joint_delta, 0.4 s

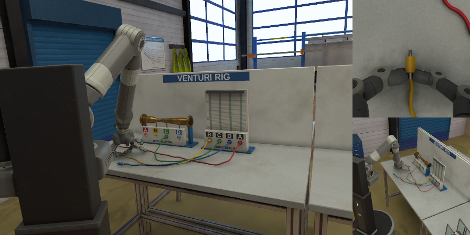R joints 47 44 37 125 55 -8 -14, 594 -64 7, 45 16 -88, 46 -88 7, 7, tips 0 -18 158, 30 125 157, 0 13 161, -30 122 159. Torso joints 787. Base. Camera -824 -316 479, 98 -4 -20, -5 -100 -6

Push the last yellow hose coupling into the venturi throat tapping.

R503504498497497507496493t500504498i500493506m500492496r500499501 B500500500
